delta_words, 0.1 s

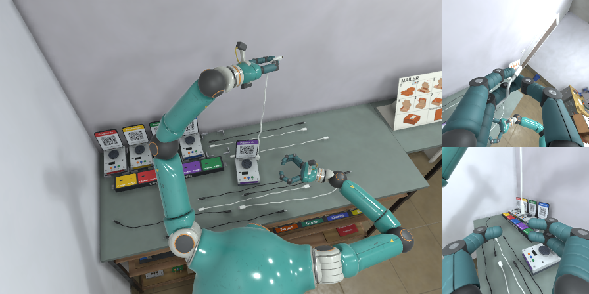R 237 1097 706, -96 2 28, 28 -1 96, 38, tips 0 -28 130, 12 27 130, -12 27 131. L 151 596 750, 77 21 60, 62 -45 -64, 0, tips 0 6 144, 12 -8 147, -12 3 144. Base. Camera 1388, -1 80 59, 100 1 0

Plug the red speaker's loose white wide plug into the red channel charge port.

R left 7 up 4 away 2 tipleft 1 open 1t500501499i500500500m500500500 L left 1 up 8 away 2 tipaway 0 open 1t500474483i500525486m500516490 B500500500
